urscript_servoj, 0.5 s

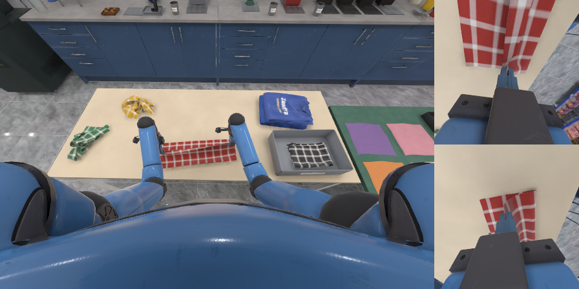R joints -16 16 86 0 -102 101, 515 -92 90, 0 0 -100, -100 -8 0, 2. L joints 16 14 85 -3 -109 -101, 467 342 77, -18 0 -98, -98 -10 18, 3. Torso joints 760. Base. Head 0 62. Camera 95 0 867, 47 0 -88, 0 -100 0
servoj([-0.2797, 0.2757, 1.5009, -0.0047, -1.7782, 1.7653]) # right
rq_move(250) # right
servoj([0.2870, 0.2526, 1.4792, -0.0533, -1.9087, -1.7686]) # left
rq_move(247) # left
set_torso([0.760])
set_base([0.000, 0.000, 0.0000])
set_head([0.0018, 1.0827])

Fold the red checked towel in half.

servoj([-0.2539, 0.4456, 1.0901, 0.0149, -1.5862, 1.7386]) # right
rq_move(255) # right
servoj([0.2570, 0.4495, 1.0448, -0.0824, -1.7906, -1.7261]) # left
rq_move(242) # left
